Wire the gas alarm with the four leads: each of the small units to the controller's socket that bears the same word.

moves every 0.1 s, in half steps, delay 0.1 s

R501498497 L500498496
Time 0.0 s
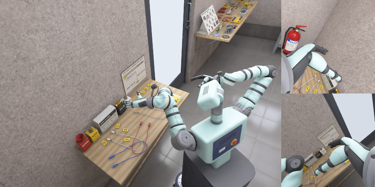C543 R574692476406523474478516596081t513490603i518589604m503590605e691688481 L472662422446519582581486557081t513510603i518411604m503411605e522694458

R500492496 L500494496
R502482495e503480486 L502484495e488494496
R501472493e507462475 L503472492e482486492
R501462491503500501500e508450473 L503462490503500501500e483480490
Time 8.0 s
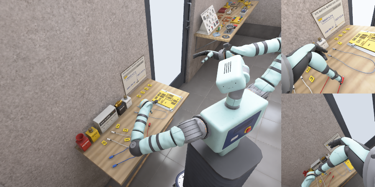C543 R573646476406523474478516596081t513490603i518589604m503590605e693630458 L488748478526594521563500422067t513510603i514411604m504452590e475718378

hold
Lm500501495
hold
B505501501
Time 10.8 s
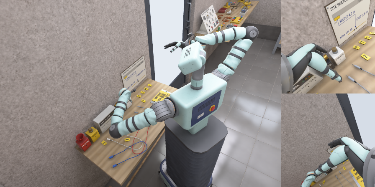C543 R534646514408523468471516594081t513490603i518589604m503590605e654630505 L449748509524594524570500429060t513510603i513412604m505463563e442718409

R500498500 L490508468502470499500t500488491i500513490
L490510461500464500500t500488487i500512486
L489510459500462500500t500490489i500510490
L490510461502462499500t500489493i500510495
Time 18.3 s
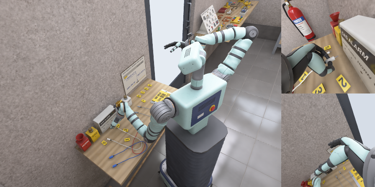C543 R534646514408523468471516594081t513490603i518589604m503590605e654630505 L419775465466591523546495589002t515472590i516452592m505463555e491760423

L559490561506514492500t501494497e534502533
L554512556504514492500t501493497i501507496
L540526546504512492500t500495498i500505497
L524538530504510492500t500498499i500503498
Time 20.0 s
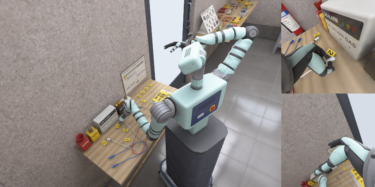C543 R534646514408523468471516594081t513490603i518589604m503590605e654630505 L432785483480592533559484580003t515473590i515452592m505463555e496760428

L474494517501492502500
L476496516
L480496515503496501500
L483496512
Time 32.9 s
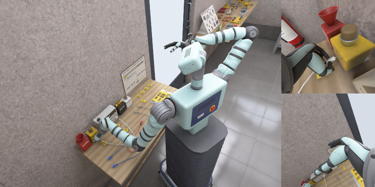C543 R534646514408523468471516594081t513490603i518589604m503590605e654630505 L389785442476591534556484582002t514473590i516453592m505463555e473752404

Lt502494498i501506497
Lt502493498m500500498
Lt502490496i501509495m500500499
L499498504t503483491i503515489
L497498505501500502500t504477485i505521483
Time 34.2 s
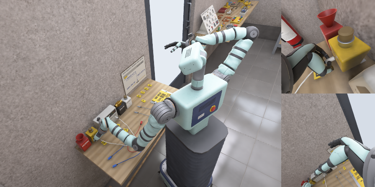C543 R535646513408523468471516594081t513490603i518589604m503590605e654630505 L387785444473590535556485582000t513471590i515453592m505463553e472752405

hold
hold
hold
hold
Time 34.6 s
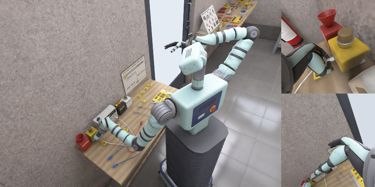C543 R535646513408523468471516594081t513490603i518589604m503590605e654630505 L387785444473590535556485582000t512470590i515453592m505463552e472751406

hold
L492498515
L493498517
L493496517
hold
L490496516
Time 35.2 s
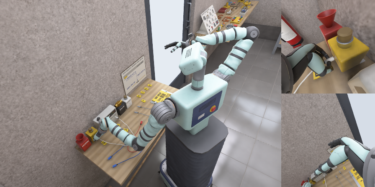C543 R535646513408523468471516594081t513490603i518589604m503590605e654630505 L387785444473590535556485582000t512470589i515453592m505463552e472751406

hold
hold
hold
hold
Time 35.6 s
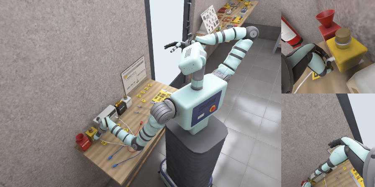C543 R534646514408523468471516594081t513490603i518589604m503590605e654630505 L386785445473590535556485582000t513470590i515453592m505463552e472751406

hold
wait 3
L500496506500500500500t503488494i503513493
L504496499t500501500i500501500
L504498499i500499500
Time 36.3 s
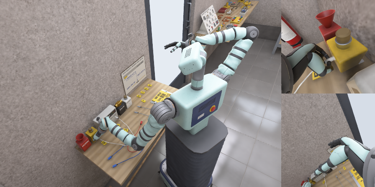C543 R534646514408523468471516594081t513490603i518589604m503590605e654630505 L386785445473589535555484582000t513470590i515453592m505463552e472751406

Lt500501500i500498500e498496492
Lt500502499i500498499
L502494499t500503500i500498500
L502478499t500508500i499491499m500501504
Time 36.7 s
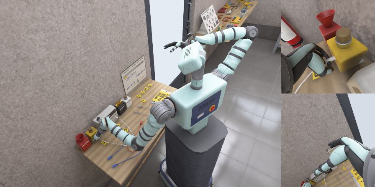C543 R534646514408523468471516594081t513490603i518589604m503590605e654630505 L387785445473590535556485582004t513473590i515450592m505463552e472751405

L504460499500498500500t500509501i498489499m500501506
L514448491498490501500i499492499m500502506
L524442484496480501500t501503501m500500505
L535446478496472501500m500500504
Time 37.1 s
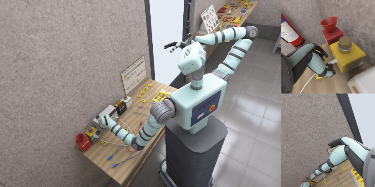C543 R534646514408523468471516594081t513490603i518589604m503590605e654630505 L388777444472590534553485583016t513481590i514440591m505464558e473752407

L542454474494468502500t501500500m500499503
L549468470494464502500e533518538
L554478466494464502500e543520543
L555486463494464500500m500500501e551518553
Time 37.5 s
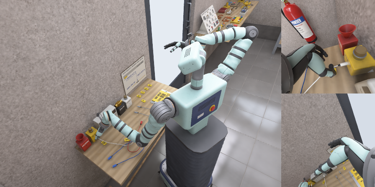C543 R534646514408523468471516594081t513490603i518589604m503590605e654630505 L396768438464590524532488594017t514482591i514440591m505464562e479756415

L555494463494464500500
L556498465494464500500
L556500465493464498500
L555500463493464498500
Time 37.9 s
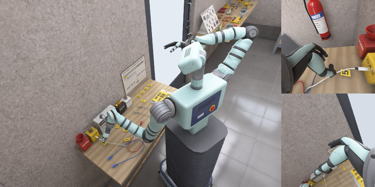C543 R534646514408523468471516594081t513490603i518589604m503590605e654630505 L408767429459590511506491599017t514482590i514440591m505464562e490759424

L555504463493464498500
L554510464493462498500
L549516463493464498500e529504512
L540524466495468497500e520504498
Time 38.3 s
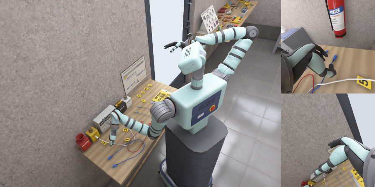C543 R534646514408523468471516594081t513490603i518589604m503590605e654630505 L422769420459591493476496597017t514482590i514440591m505464563e500760431

L527530473495472497500e514502504
L513530481495476497500e506498513
L501530491497482499500e499496517
L495524497e497496511
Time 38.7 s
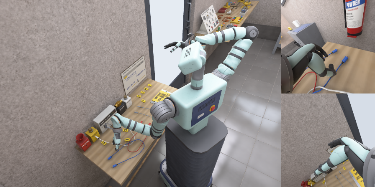C543 R534646514408523468471516594081t513490603i518589604m503590605e654630505 L427776414463591483457500590017t514482590i514440591m505464563e501760433

L495516497
L499506498500500500500
hold
hold
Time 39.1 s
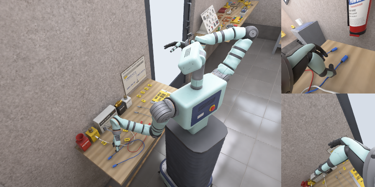C543 R534646515408523468471516594081t513490603i518589604m503590605e654630505 L426779414464591481455500589017t514482590i514440591m505464563e501760433

hold
hold
L491504492500494500500
L483512487500488500500
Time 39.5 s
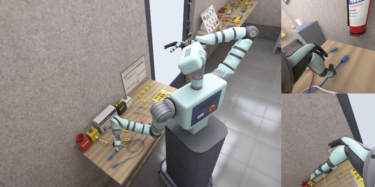C543 R534646514408523468471516594081t513490603i518589604m503590605e654630505 L425779414464591481453500588017t514482590i514440591m505464563e500760433

L474520479500482500500
L469526474500476500500
L469528476500476500500
L472528479500478500500
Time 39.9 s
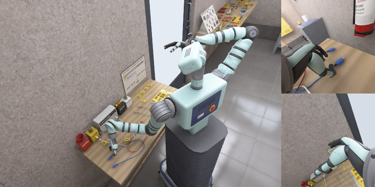C543 R534646514408523468471516594081t513490603i518589604m503590605e654630505 L419786409468591475439500579017t514482590i514440591m505464563e492756438

L480526483501482502500
L489524491501486502500
L494524496500492500500
L499522498500496500500
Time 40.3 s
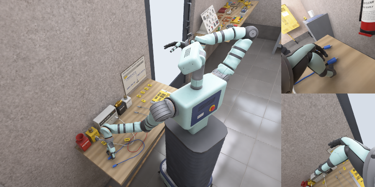C543 R534646514408523468471516594081t513490603i518589604m503590605e654630505 L415791406471591472431500572017t514482590i514440591m505464563e486753442

L501516497
L501508497
L502502499
hold
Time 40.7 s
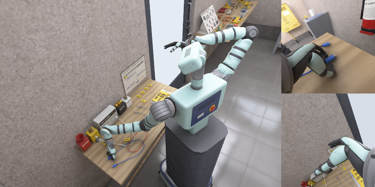C543 R534646515408523468471516594081t513490603i518589604m503590605e654630505 L415795406471591472430500571017t514481590i514440591m505464562e485752443

Li500500501
hold
Lt499497501i500502501
Lt500495500i500504500
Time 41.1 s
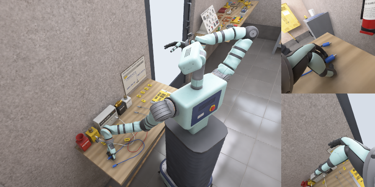C543 R534646515408523468471516594081t513490603i518589604m503590605e654630505 L416795406471591472430500571017t515482590i514440591m505464562e485752443

L499502498i500505500
Li501505500
Li501504500
Li500504501
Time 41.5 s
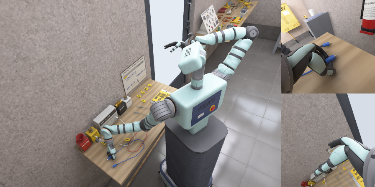C543 R534646515408523468471516594081t513490603i518589604m503590605e654630505 L415795406471591472430500571010t515477590i515446591m505464562e485752443

Lt499498501i500504501
Lt499497500i500504500
Lt500496500i501505500
Lt500496500i501505500
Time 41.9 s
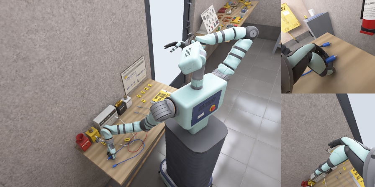C543 R534646514408523468471516594081t513490603i518589604m503590605e654630505 L415795406471591472430500571007t515476590i515449592m505464562e485752443

Lt500501500i500501500
Lt500498499i500502498m500500499
Lt500495498i501504497m500500497
Lt500493498i501506497
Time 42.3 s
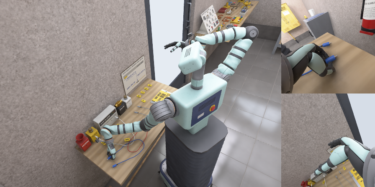C543 R534646514408523468471516594081t513490603i518589604m503590605e654630505 L415795406471591472430500571005t515475590i515451591m505464562e485752443

L502498499m500500497e500498506
L501486497t500493498i501506498m500500497e500494515
L502472499500502500500e500490521
L503450503503510501500t501495498i501504498m500500497
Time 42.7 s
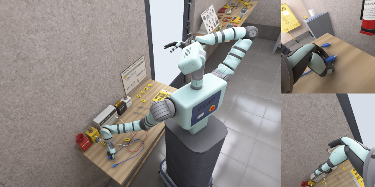C543 R534646514408523468471516594081t513490603i518589604m503590605e654630505 L415793406471591472430500572004t515474590i516451591m505463558e485752444

L505430509505520503500t501498499i500503499
L509420514505528503500t501497499m500500497e528514497
L511414520506532504500i500504498e529520478
L511418528508536504500t500495498i501505497m500499498e524520476
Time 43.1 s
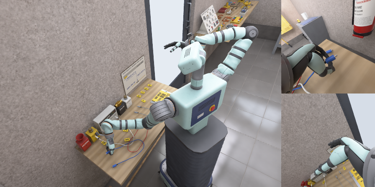C543 R534646515408523468471516594081t513490603i518589604m503590605e654630505 L417776410464592483446495584004t515474590i515451592m506463555e491753446

L512424538509536501500t500494498i501506497e518514477
L516438551509536501500m500499499e517512482
L521452565509538501500t501493497i501507497e521508487
L522472575510538499500e522510491
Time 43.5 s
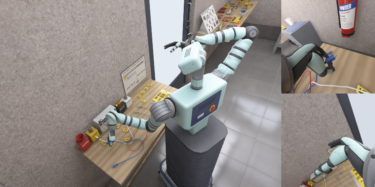C543 R534646514408523468471516594081t513490603i518589604m503590605e654630505 L419763420460591497468489594004t515474590i515451591m505462553e494756442

L524486581510536499500t501492497e522510489
L524496583510536499500e522510484
L524502581510536499500e519508481
L524506581510538497500e512508479
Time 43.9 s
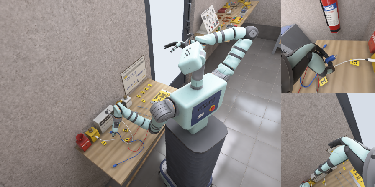C543 R534646515408523468471516594081t513490603i518589604m503590605e654630505 L424761438462591515495482598004t515474590i515452591m505462553e499758440

L524506581510538497500e504508480
L519512580509536495500e497506476
L515520579511536494500e490504474
L509532573511538494500e486506471
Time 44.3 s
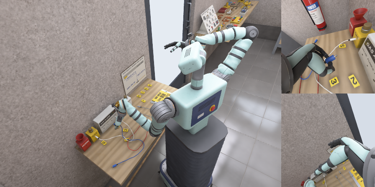C543 R534646514408523468471516594081t513490603i518589604m503590605e654630505 L429763457470591530522476595004t515474590i515452591m505462553e501759435

L500544565509536495500e486506471
L493552551509532495500e481504466
L488554535507530496500
L484552522506526494500
